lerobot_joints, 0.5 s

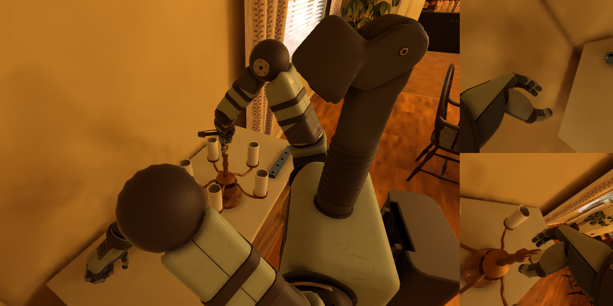R joints 156 2 -17 127 28 -9 53, 397 -423 1074, 1 -1 -100, 22 -98 1, 50, tips 13 8 104, 20 70 106, 5 71 105, -9 34 56. L joints 143 0 41 108 63 -15 44, 503 139 1090, 0 1 -100, -71 -70 -1, 38, tips 13 -14 104, 20 -64 105, 5 -65 105, -8 -34 55. Torso joints 791. Base. Camera 150 337 1642, 23 -77 -60, -96 -27 -2
{"right_j1.pos": 156.1, "right_j2.pos": 1.8, "right_j3.pos": -16.8, "right_j4.pos": 127.1, "right_j5.pos": 27.6, "right_j6.pos": -8.8, "right_j7.pos": 52.8, "right_grip.pos": 62, "right_thumb_x.pos": 12.6, "right_thumb_y.pos": 8.0, "right_thumb_z.pos": 104.4, "right_index_x.pos": 20.0, "right_index_y.pos": 70.3, "right_index_z.pos": 105.5, "right_middle_x.pos": 5.4, "right_middle_y.pos": 70.6, "right_middle_z.pos": 105.4, "right_ring_x.pos": -8.5, "right_ring_y.pos": 33.6, "right_ring_z.pos": 55.6, "left_j1.pos": 143.1, "left_j2.pos": 0.0, "left_j3.pos": 40.6, "left_j4.pos": 107.5, "left_j5.pos": 62.8, "left_j6.pos": -14.7, "left_j7.pos": 43.8, "left_grip.pos": 47, "left_thumb_x.pos": 12.5, "left_thumb_y.pos": -13.5, "left_thumb_z.pos": 104.2, "left_index_x.pos": 20.2, "left_index_y.pos": -64.3, "left_index_z.pos": 105.1, "left_middle_x.pos": 5.0, "left_middle_y.pos": -64.5, "left_middle_z.pos": 105.3, "left_ring_x.pos": -8.1, "left_ring_y.pos": -33.5, "left_ring_z.pos": 54.9, "t1.pos": 790.9, "forward.pos": 0.0, "left.pos": 0.0, "turn_left.pos": 0.0}

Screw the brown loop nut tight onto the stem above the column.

{"right_j1.pos": 158.8, "right_j2.pos": 12.3, "right_j3.pos": -7.7, "right_j4.pos": 126.5, "right_j5.pos": 42.1, "right_j6.pos": -7.8, "right_j7.pos": 49.8, "right_grip.pos": 62, "right_thumb_x.pos": 13.1, "right_thumb_y.pos": 7.7, "right_thumb_z.pos": 104.3, "right_index_x.pos": 20.5, "right_index_y.pos": 70.7, "right_index_z.pos": 105.0, "right_middle_x.pos": 5.4, "right_middle_y.pos": 70.4, "right_middle_z.pos": 105.4, "right_ring_x.pos": -8.5, "right_ring_y.pos": 33.6, "right_ring_z.pos": 55.7, "left_j1.pos": 143.1, "left_j2.pos": 0.1, "left_j3.pos": 40.5, "left_j4.pos": 107.6, "left_j5.pos": 62.7, "left_j6.pos": -14.6, "left_j7.pos": 43.8, "left_grip.pos": 47, "left_thumb_x.pos": 12.4, "left_thumb_y.pos": -13.6, "left_thumb_z.pos": 104.2, "left_index_x.pos": 20.2, "left_index_y.pos": -64.3, "left_index_z.pos": 105.1, "left_middle_x.pos": 5.0, "left_middle_y.pos": -64.4, "left_middle_z.pos": 105.3, "left_ring_x.pos": -8.1, "left_ring_y.pos": -33.5, "left_ring_z.pos": 55.0, "t1.pos": 791.6, "forward.pos": 0.0, "left.pos": 0.0, "turn_left.pos": 0.0}
